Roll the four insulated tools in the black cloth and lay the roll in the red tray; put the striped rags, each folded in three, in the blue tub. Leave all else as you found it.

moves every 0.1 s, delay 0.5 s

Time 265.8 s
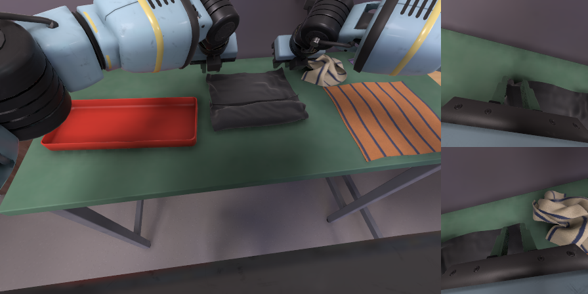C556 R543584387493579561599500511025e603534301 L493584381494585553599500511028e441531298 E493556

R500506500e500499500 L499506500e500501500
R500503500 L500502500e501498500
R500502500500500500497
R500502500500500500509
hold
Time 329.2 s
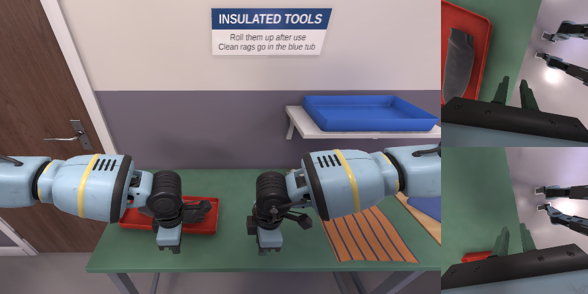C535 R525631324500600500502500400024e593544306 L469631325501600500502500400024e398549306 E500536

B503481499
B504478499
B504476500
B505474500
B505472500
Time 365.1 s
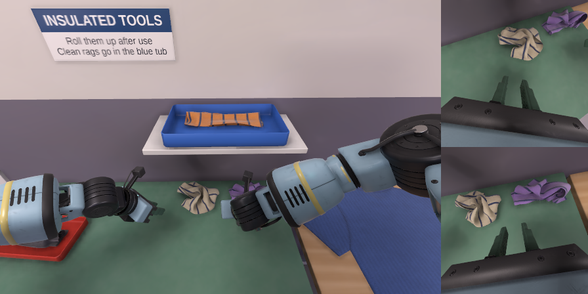C535 R509632359492576565599501511030e574543311 L450630355537580547579500439027e372561285 E500536

R485505537 L515510523
R488502529 L512507518e519502514
R492500520 L508503512e513500510
R496500510 L504501505e506500504
Re499504499
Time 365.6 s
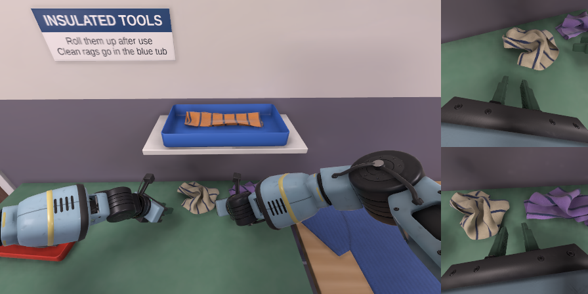C535 R502645377482571568596500526030e567559311 L454643367537577553582500442027e381570291 E500536

hold
hold
hold
hold
R500500502 L501501502
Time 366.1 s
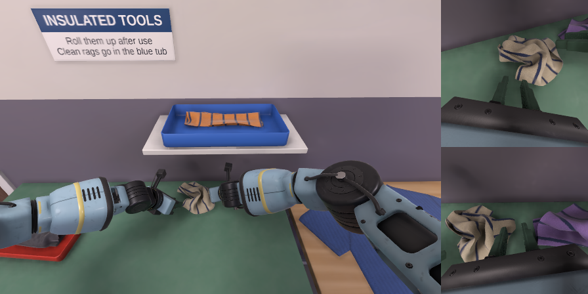C535 R497647390481571568596500526030e555563311 L459647375537577553582500442027e390572297 E500536

R499501503 L503502503
R498502504 L506503504
R497503506 L508503505
R496503507 L509503507
R496503508e491509497 L509503507
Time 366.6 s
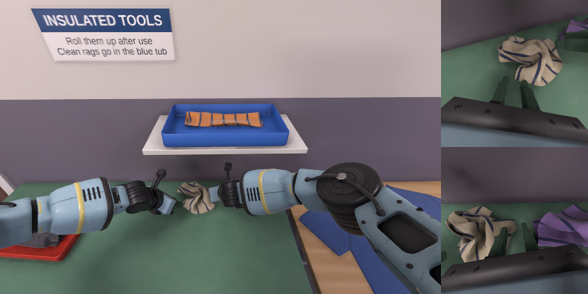C535 R497646390481571568597500526030e555564311 L460646375537577553582500443027e390572297 E500536

R496503508e491512496 L509504506
R496505508e489513495 L508505506
R497507507 L506506505
R497509505 L503508504
R498506504 L502507503
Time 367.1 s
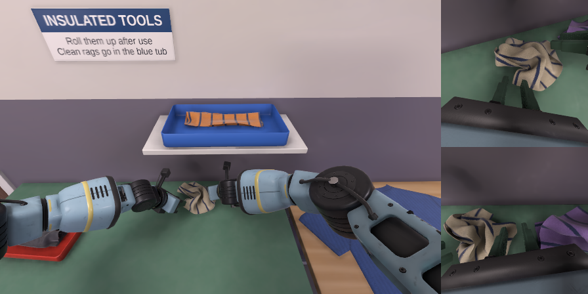C535 R496648393482571568597500526030e552566310 L463648378537577553582500443027e394573299 E500536

R499504502 L501505502
hold
hold
hold
hold
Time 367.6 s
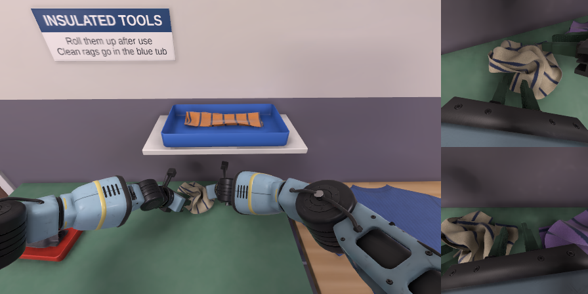C535 R494651396482571568597500526030e546572307 L466651381537577553582500442027e399575301 E500536

R500501501500500500496 L501502501500500500496
R500502501500500500491 L501502501500500500492
hold
hold
R501501501500500499496 L499502501500499501497
hold
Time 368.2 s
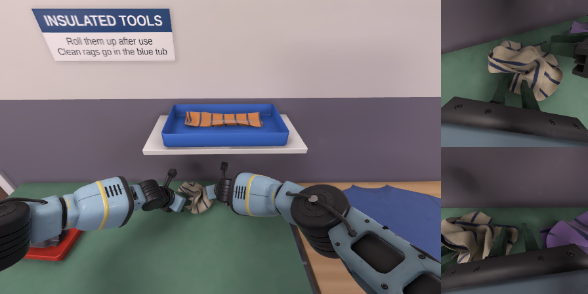C535 R494652397481571568597500526030e544574307 L467652382537576553582500443027e400575302 E500536

L498502502500500501497
hold
hold
hold
R501501500499500500495 L499502501500500500497
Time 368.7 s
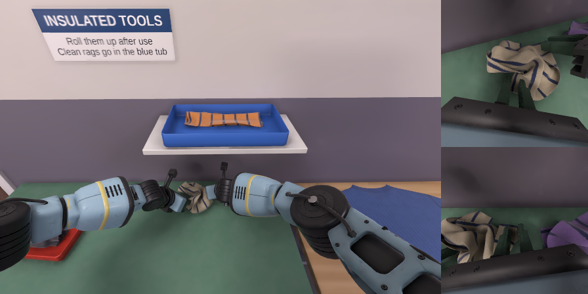C535 R494652397481570569596500526017e544574307 L467651381537576553582500443016e400575302 E500536

L499502501500500500508
hold
hold
R501501501500500499494 L499502501500499501494
R501501501500500499494 L499502501500499501494
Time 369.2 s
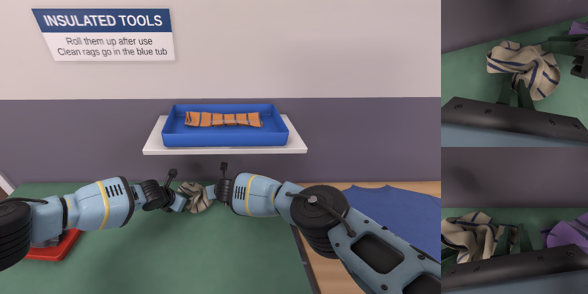C535 R494652397481570568596500526017e544574307 L467651382537576553582500442011e400575302 E500536

R499502500500500500500
L499502500500500500495
hold
hold
hold
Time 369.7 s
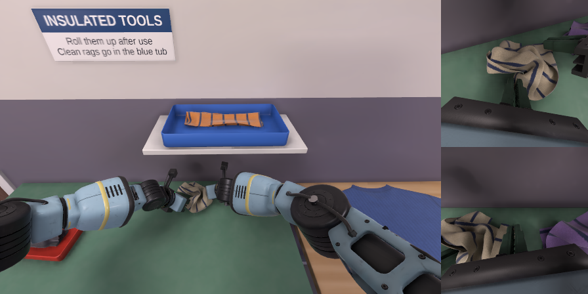C535 R494652397481571568596500526004e544574307 L467651382537576553582500443003e400575301 E500536

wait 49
R500499496500501500500 L497499496
R501495491 L495494492499499501500
R503490485499503500500 L492487487500498500500
R504486480499505500495 L491482482500497500500
R506484475499506500500 L490484476499495501500
R507485473498507500500 L493485474499493501500
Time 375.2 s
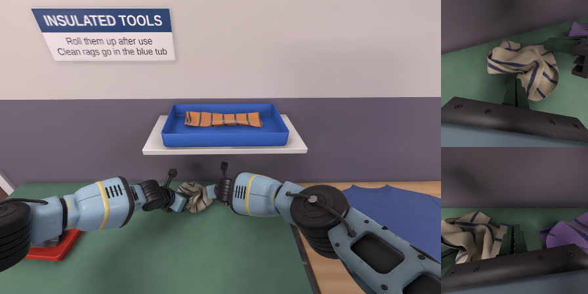C535 R494652397481571568597500526004e544574307 L467651382537576553582500443001e400576301 E500536

R508487472497509499500 L494487474498493501500e483495489
R508488472496509499500 L495488477498493500500e486495492
R508488472495510499500 L496490480498494500500
R508489471495510500500 L497493482498495501500
R509486472496511501500 L498488480498494501500
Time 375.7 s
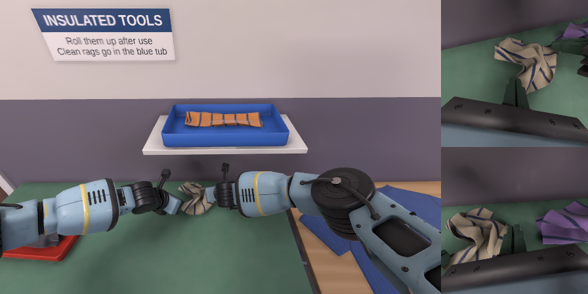C535 R495646388486571569598500520002e555565310 L463645373534577554585500447001e390573297 E500536

R510486473495512502500 L498486476497492501500
R509485475494513503500 L500483476497492501500
R509484477494514505500 L502482479496492501500
R509484480495514507500 L504481484496492501500
R509485482495514507500 L505481487496493501500
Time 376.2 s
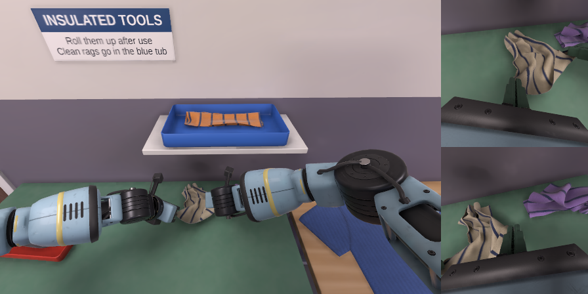C535 R499639373497576565600501503002e562557312 L460638361526579555590500457001e383572292 E500536

R509486485495513508500 L505484490496495501500e505490507
R508486486495513508500 L505487492497496501500
R507485486495513508500 L504489494497497501500
R507486486496514508500 L504491493497497501500
R508485487496514509500 L504488494498496500500
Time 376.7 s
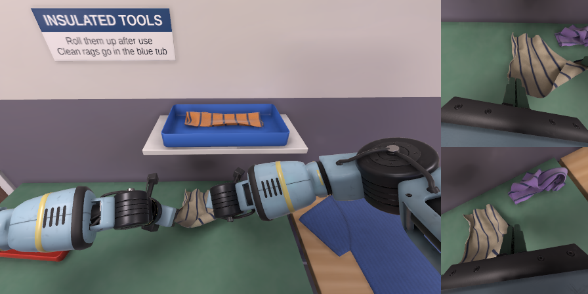C535 R504630360505581558597509479002e569552312 L460629349517583554596499471001e381570291 E500536

R508485487496513509500 L504488494497496500500
R508485487496513508500 L504487494497496501500
R507485487495513508500 L505486493497496501500
R508484487495513508500 L506483492496496500500
R509483488496513508500 L507480492496495500500
